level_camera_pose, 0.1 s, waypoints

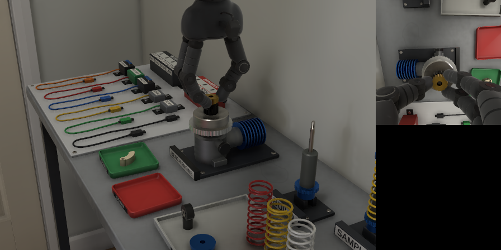R 40 388 909, 0 100 0, -93 0 -35, 14, tips 0 -20 176, 15 17 178, -15 17 177. Camera 529, 0 45 90, 100 1 0
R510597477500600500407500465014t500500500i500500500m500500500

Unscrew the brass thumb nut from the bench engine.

R510597477501600501420501440001t500512495i500492497m500493497
